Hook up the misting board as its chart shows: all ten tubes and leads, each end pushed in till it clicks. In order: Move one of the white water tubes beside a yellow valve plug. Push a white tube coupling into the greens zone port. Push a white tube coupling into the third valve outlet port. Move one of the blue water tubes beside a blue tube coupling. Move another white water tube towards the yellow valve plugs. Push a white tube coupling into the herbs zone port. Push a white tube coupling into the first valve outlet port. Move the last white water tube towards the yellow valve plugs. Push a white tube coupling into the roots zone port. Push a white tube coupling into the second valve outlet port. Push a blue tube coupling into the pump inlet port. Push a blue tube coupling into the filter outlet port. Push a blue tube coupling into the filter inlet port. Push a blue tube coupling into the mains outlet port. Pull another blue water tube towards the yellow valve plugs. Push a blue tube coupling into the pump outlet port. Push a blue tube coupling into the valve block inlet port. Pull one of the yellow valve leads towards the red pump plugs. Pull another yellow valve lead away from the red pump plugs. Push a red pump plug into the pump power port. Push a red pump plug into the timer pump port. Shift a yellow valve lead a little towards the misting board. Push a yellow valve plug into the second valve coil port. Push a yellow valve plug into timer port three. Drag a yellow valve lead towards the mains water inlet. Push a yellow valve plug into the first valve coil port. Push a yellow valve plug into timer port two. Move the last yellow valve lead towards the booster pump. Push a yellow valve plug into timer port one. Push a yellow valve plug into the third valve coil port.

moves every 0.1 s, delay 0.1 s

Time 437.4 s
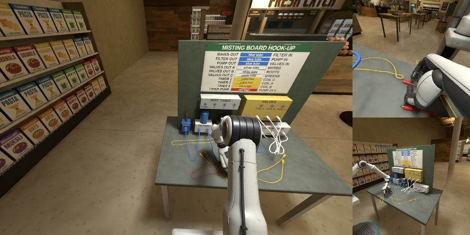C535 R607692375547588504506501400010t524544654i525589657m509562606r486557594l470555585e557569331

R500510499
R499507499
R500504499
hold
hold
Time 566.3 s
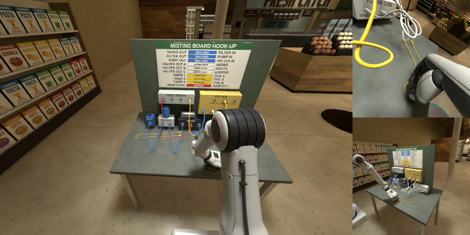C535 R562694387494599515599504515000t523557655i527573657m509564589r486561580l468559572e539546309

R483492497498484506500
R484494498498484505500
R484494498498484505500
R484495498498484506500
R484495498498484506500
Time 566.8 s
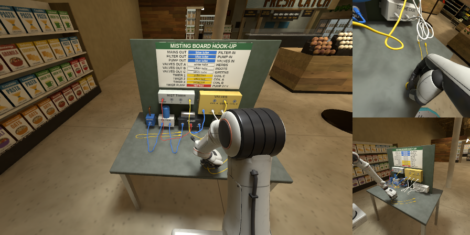C535 R552691386481598507589514543000t524557655i527573657m509564589r486561580l468559572e541542301

R484495498498484505500
R483495498498484505500
R483497499498484504500
R483498501498484503500
R482499501498484503500
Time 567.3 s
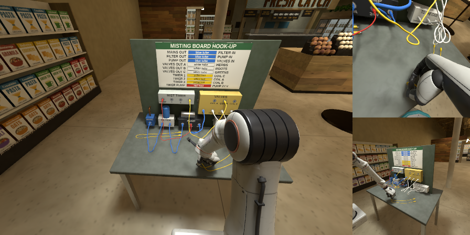C535 R542690385475597496571521567000t524557655i527573657m509564589r486561580l468559572e542540298

R482499501498484503500
R482500500498484503500
R482500500498484503500
R482499501498484502500
R482499501498484502500
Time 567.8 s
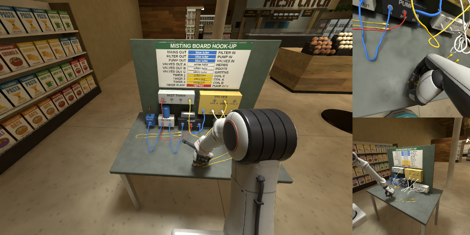C535 R532689385475596484547526584000t524557655i527573657m509564589r486561580l468559572e541541299

R481500500497484503500
R480500500497485503500
R477500501499484502500
R475499501500483502500
R473499501500483501500
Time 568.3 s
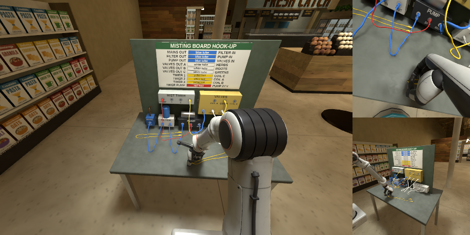C535 R521689385480594474518530594000t524557655i527573657m509564589r486561580l468559572e539542302

R472500500499483501500
R472500500499483501500
R473499500500483502500
R473499500500483502500
R473499500500483502500
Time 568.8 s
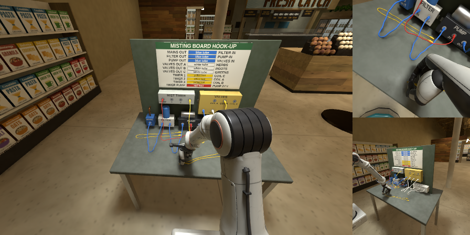C535 R507690385490594468487530594000t524557655i527573657m509564589r486561580l468559572e535544306

R472500500502485502500
R470502500505487503500
R469503500507488504500
R469502501507488504500
R469502501506487504500
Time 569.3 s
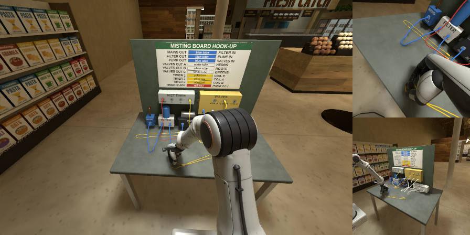C535 R491691386495597475462522590000t524557655i527573657m509564589r486561580l468559572e530547308

R471503500506488504500
R477504499507491505500
R484504499507494506500
R487505499506495506500
R488506499506496506500
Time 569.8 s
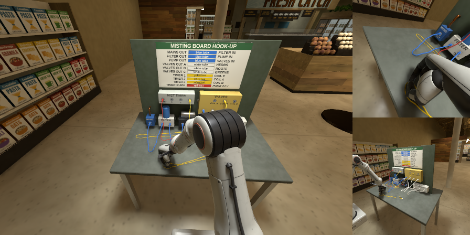C535 R479694387492599485446509583000t524557655i527573657m509564589r486561580l468559572e527549310

R488506499507496506500
R492504500506497504500
hold
hold
R501498499500500501500
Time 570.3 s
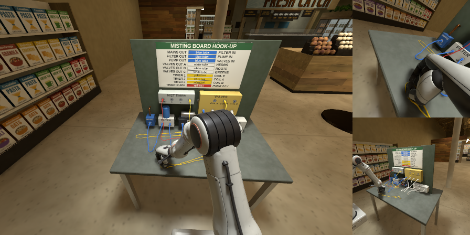C535 R475696387488599491442500581000t524557655i527573657m509564589r486561580l468559572e526550312

hold
hold
hold
R491493495498498499500
R481488491496497497500
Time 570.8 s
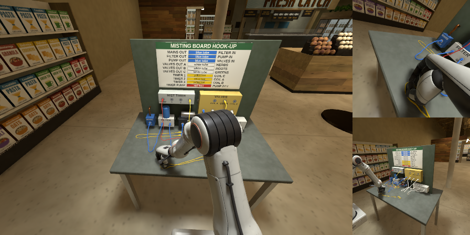C535 R474695386488599490441501580000t524557655i527573657m509564589r486561580l468559572e526550311

R472488491496495496500
R467492490496492496500
R465494491495491496500
R466495491495491497500
R468497494497492498500
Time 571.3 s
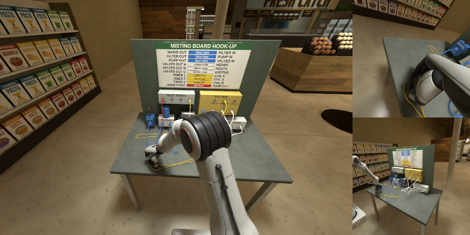C535 R457691381498598481431512571000t524557655i527573657m509564589r486561580l468559572e518551310

R470498498499494500500
R470499500500495501500
R470499501501495501500
R470499501501494501500
R470499501500495501500
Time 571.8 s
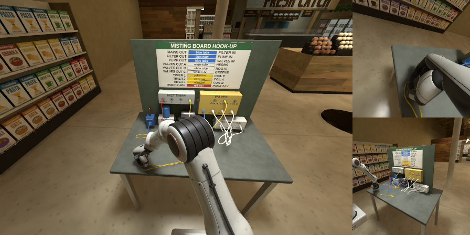C535 R440692381501598480423513563000t524557655i527573657m509564589r486561580l468559572e510557312

R471502502502495503500
R473506502505494507500
R474508503506495509500
R475508504506495508500
R485505502504497506500
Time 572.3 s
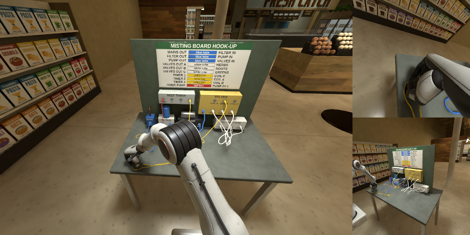C535 R425695383494599487416502554000t524557655i527573657m509564589r486561580l468559572e504563315

R495501500
hold
hold
hold
hold
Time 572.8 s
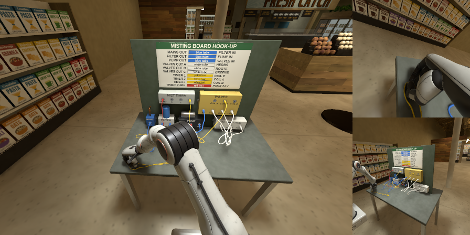C535 R423696383491599488416499554000t524557655i527573657m509564589r486561580l468559572e504564315

R501498499
hold
hold
hold
R501498499
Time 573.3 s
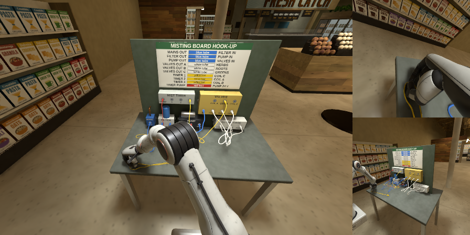C535 R423695383491599488416499554000t524557655i527573657m509564589r486561580l468559572e504564315

R501497499t502516490i503486490m500500502r500500502l501499502
Rt499495500i499507500m500500506r500499505l502496504
Rt498476504i496527504m500500509r500497512l501498507
Rt497472505i495530505m500499512l501498510
R501498499
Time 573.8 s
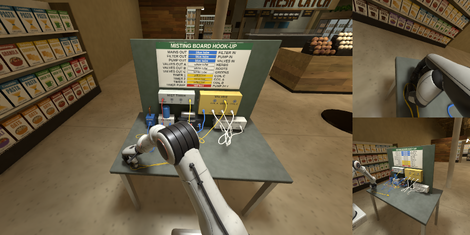C535 R423695383491599488416499554022t522536659i523597661m509563600r486558591l470556580e504564315

Rt500492501m500499506r500500503l500500503
R501497499i500501500l500500501
hold
R501497499
R501496499r500499500
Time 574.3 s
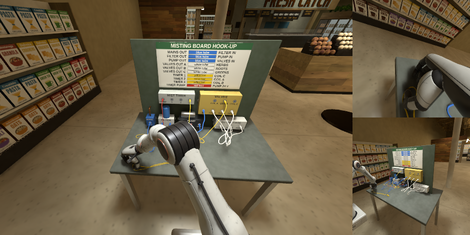C535 R423694383491599488416499554033t523529660i522604661m509562605r486558594l469555584e504563315

R500495499
R500494499
R501493499
R501491499
R501489499
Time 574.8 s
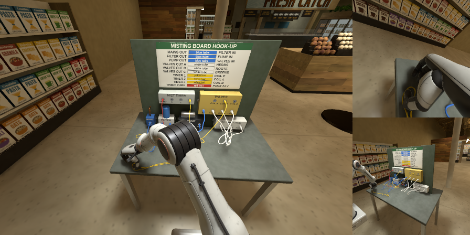C535 R423691383491599488416499554033t523528660i522604661m509562605r486557594l469555584e505562314

R501484499
R501481499
R501485500
R501494499
hold
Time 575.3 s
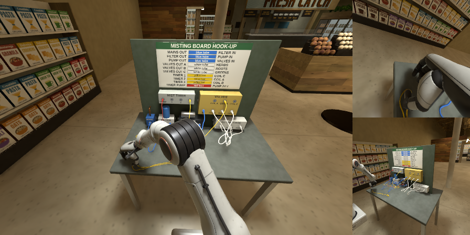C535 R423685383491599488416499554033t523528660i522604661m509562605r486557594l469555584e507558312

hold
R509494497498502501500t501503495i501497495
R519490495495506501500t501509495i501492495
R528487495488512501500t501512496i502489497
R532489495482517501500i501490500
R535491495480519501500i501495500
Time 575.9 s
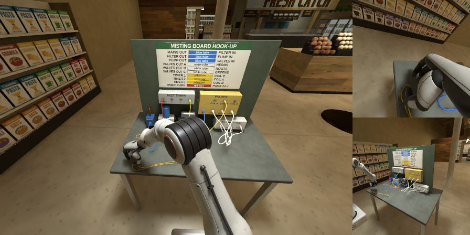C535 R431681381487596477424505564018t524539655i524594657m509562605r486557594l469555584e513554310

R536491494480520500500t501502500i501497500
R537491493479520499500i500498499
R538491493479521498500t500502500
R537493494480521497500t500499499i500498499
R537493494481521496500t500504498i501494498m500500497r500501497l501501498
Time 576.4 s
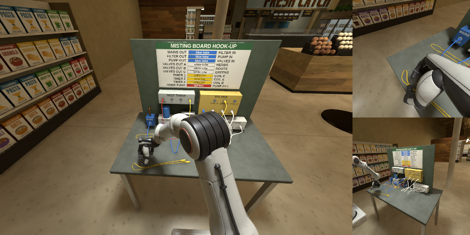C535 R450676376472583451453533582011t524543655i525590656m509562605r486557594l469555584e522550309

R538494493481521495500t500501500i500499500m499500500r500501500l501500500
R537494494482521495500i500502501m500500501r500500501
R537494494482521494500
R537494494482521494500
R537494494483522493500
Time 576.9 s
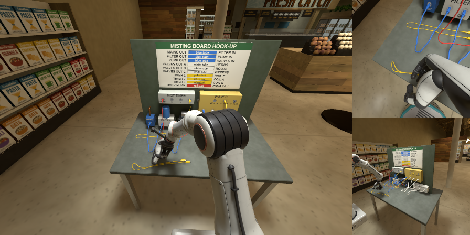C535 R469672373454566441491563577010t525544654i525589657m509562605r486557594l470555584e530546307

R537495494484522492500
R536494494485522492500
R536494494485522491500
R536495494485522491500
R536495495486522490500
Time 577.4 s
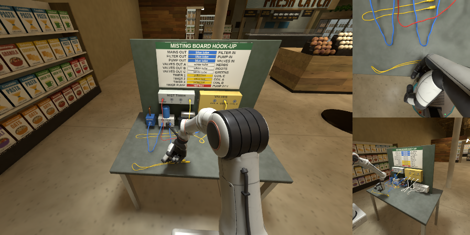C535 R487669371437558448530580552010t524544654i525589657m509562605r486557594l470555584e536543303

R536495495486523489500
R534494495487523489500
R535495495488523488500
R534495496489523488500
R534495497489523487500
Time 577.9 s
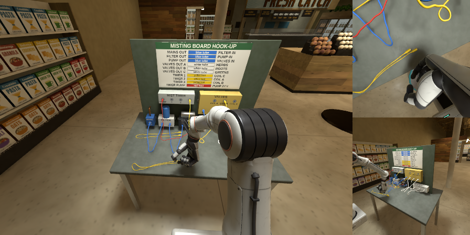C535 R505667370428560465561579512010t524544654i525589657m509562605r486557594l470555584e541541300

R534495497489523486500
R533495497490522486500
R532496498491522485500
R531496499492522484500
R531495499493523484500
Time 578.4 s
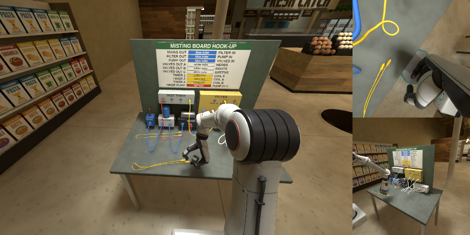C535 R523665370434574485574560469010t524544654i525589657m509562605r486557594l470555584e543540299

R531496499494523483500
R530496500494522482500
R528497501494521482500
R528497502495522481500
R528498502496522481500
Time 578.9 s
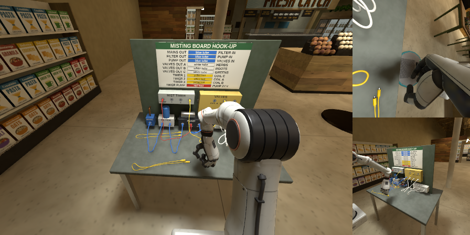C535 R541664371458591501567532433010t524544654i525589657m509562605r486557594l470555584e543542301

R527498503497521480500
R525499503498520479500
R524499503498520479500
R524499503499520479500
R523500504500520478500
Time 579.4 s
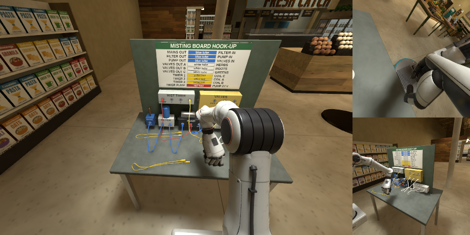C535 R557663373495600507542508410010t524544654i525589657m509562605r486557594l470555584e543546309

R521501504501519478500
R520501504501518478500
R517501504501516479500
R513501503502513481500
R511501502502510486500
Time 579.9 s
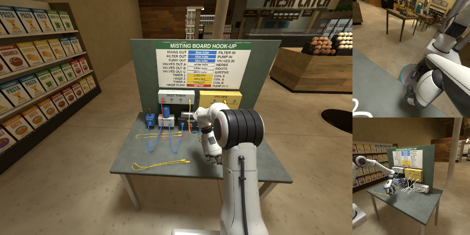C535 R569663376535593503511499401010t524544654i525589657m509562605r486557594l470555584e541554318

R510501501502507491500
R506500500501504496500
hold
hold
hold
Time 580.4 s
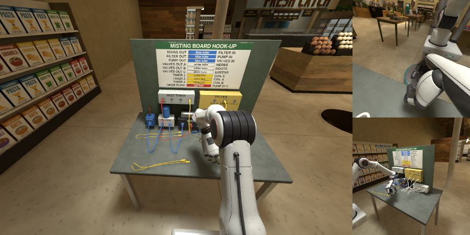C535 R573663376546589501501501400010t524544654i525589657m509562605r486557594l470555584e541556321

B499503500
B496511500
B492523500
B488536500
R498499499 B485546499
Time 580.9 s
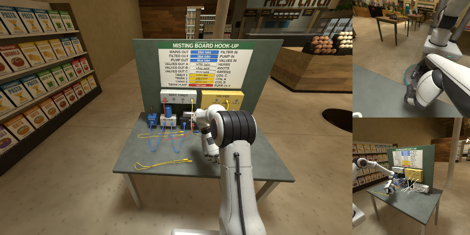C535 R573663376546589501501501400010t524544654i525589657m509562605r486557594l470555584e541556320

B483553499
B482557500
B481559500
B480559500
B481557500
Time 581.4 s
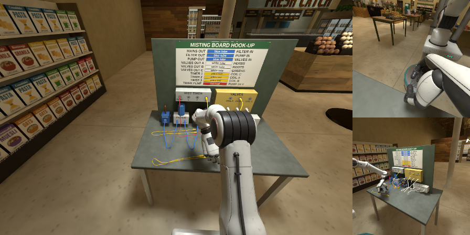C535 R573663376546589501502501400010t524544654i525589657m509562605r486557594l470555584e541556321

B483551500
B486543499
R502499499500500500500 B490531499
B493520500
B497509500
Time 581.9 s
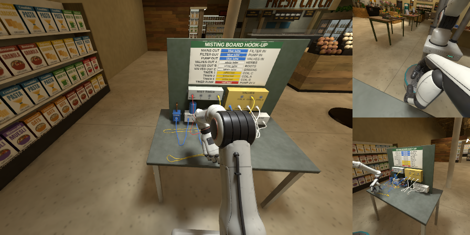C535 R574663376547588502502501400010t524544654i525589657m509562605r486557594l470555584e542556321

R501500499
hold
hold
hold
hold
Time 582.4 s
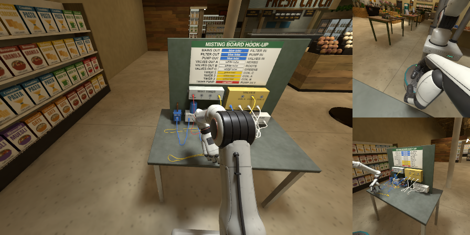C535 R573663376546589501502501400010t524544654i525589657m509562605r486557594l470555584e541556321

hold
R500504511
R499510525
R499518538
R500523545
R501526547
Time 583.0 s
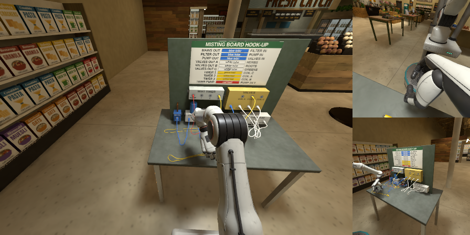C535 R572669389546589500501500400010t524544654i525590657m509562605r486557594l470555584e541570333

R503526545
R504527540
R506527534
R507525524502498499500
R508521514
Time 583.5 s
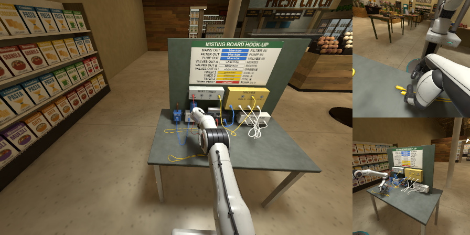C535 R574683410546589499500499400010t524544654i525590657m509562605r486557594l470555584e542600346

R506512507
hold
hold
R500499499
hold
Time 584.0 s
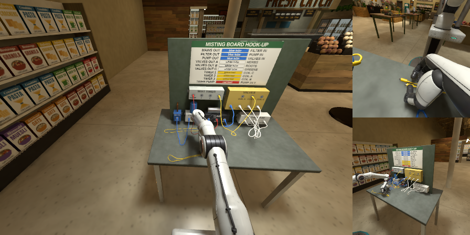C535 R576688413547588501502501400010t524544654i525590657m509562605r486557594l470555584e542604346

hold
R506501496497494502500
R513503492494488504500
R518506490492485505500
R518507490491484505500
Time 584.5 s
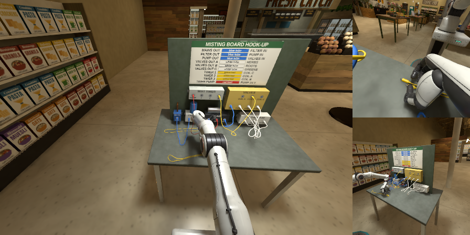C535 R579689411543590502514495401010t524544654i525590657m509562605r486557594l470555584e543599345

R512509493492489502500
R504510497493496499500
R499510499
R499507500498500499500
R500502501500499500500
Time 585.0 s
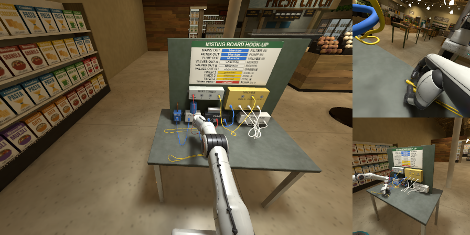C535 R583694409541591496527484405010t525544654i525590657m509562605r486557594l470555584e543604346

R500502504500497500500
R500502505503496501500t499499501
R500503506507496502500
R500500506507495502500
R498499506505495502500
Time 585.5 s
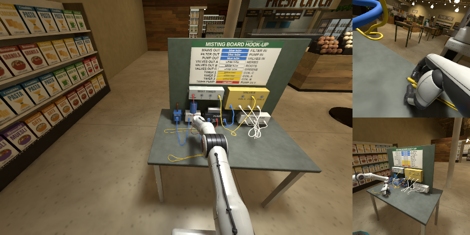C535 R583696413540592504533490406010t525544654i525590657m509562605r486557594l470555584e542599346

R499500505506496502500
R500501503508497503500
R501500501507498503500
hold
hold
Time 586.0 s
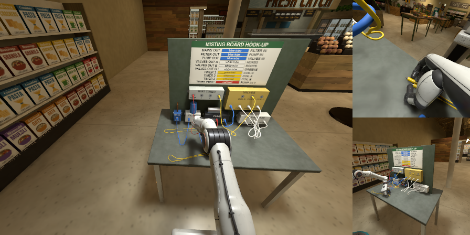C535 R582696416536592516538501408010t525544655i525590657m509562605r486557594l470555584e543591343

hold
Rt500502500i500498500
Rt500505500i500495500
Ri500495500
Rt500504500i501495500
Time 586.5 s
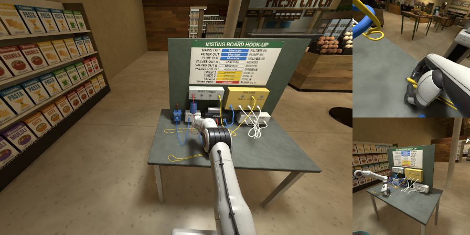C535 R582696415536592516538501408004t525548655i525586657m509562605r486557594l470555584e543591343

Ri501495500
Rt500503500i501495500
Rt500499499i500499499
Rt500501498i500498498m500500497r500500497l500501498
Rt500501498m500499495r500500496l501500496
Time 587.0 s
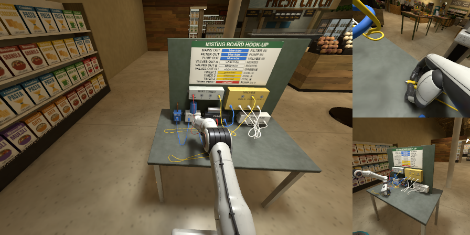C535 R582696415536592516538501408001t525549654i526581656m509562604r486557593l470555584e543591343

Rt500504499i500496499m500500495r500500496l501501496
Rt500503500m500500495r500500496l501501496
R500500499t500501501i500499500m500500495r500500496l500501496
Rm500500496r500501496
R500501499m500501498l500501499
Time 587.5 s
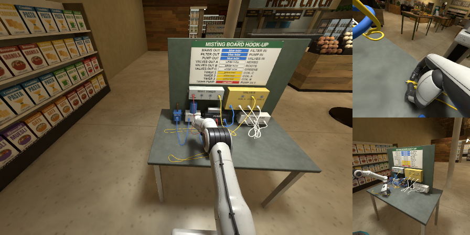C535 R582696416536592516538501408000t525551654i526580656m509561596r486557586l470557577e543591343

Ri500498499r499502499
Rt500502499
Rm500500499r499501499l500500499
Rt500503499m500501498r500501498l500501498
Ri501497499m500501497r500501497l500501497
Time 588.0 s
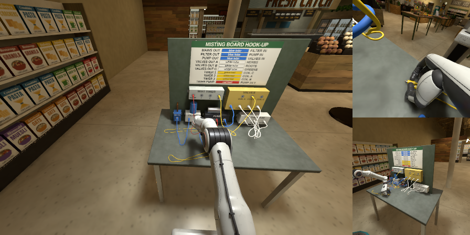C535 R582696416536592516538501408000t525551654i526580656m509563594r486559584l469558576e543591343

Rm500501496r500501497
Rt500504499i501496499r500501497l500501498
R500499499t500505498
Rt501511495i502490495m500499502r500500501l501499501
R501498499t502519491i503482490
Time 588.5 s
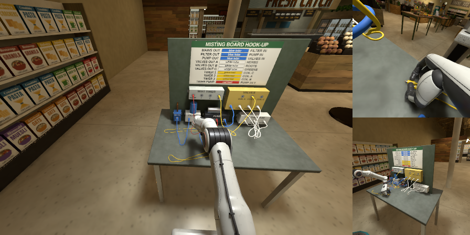C535 R582696416536592516538501408000t525552654i527579656m509563591r486560581l469559573e543591343

R501493499t502518491i503483490m499500500r500501500l501500500
R501486499t500513493i501488493m500501497r499501497l500501498
R504471497499497500500t500509495i501492496
R509455494499492499500m500501498r500501498
R514446491498486498500t501511494i502490495r500501499
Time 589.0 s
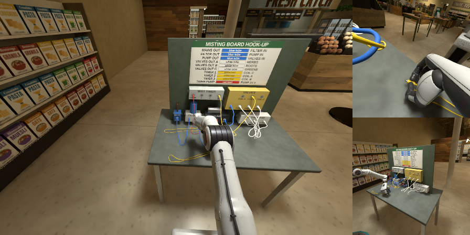C535 R584685414535592518544500410000t525552654i526578656m509564589r485561579l469559572e543581339

R518447488497482498500t501514492i502488493
R521449487497479497500t502516491i503486492
R523450486496477497500t502519490i503484491
R524451485496476496500t502521489i504482489
R525452485496476496500t502521488i502480488
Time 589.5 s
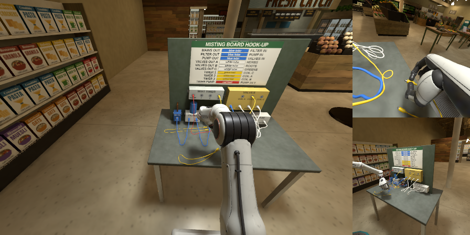C535 R595658408530592526576494435000t525553654i529578656m509564589r486561579l469559572e545554319

R525454485496477496500i501480487
R524456486496477497500
R523459486497477497500
R522460486497477497500
R518467488497479497500
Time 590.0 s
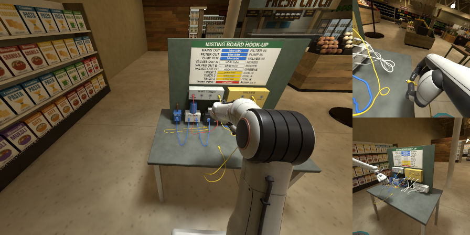C535 R607635402522592532596486475000t523553654i526579657m509564589r486561579l469559572e548538293

R515474491498483497500
R511483494499488498500
R506490496500493499500
R502495498500497499500
hold
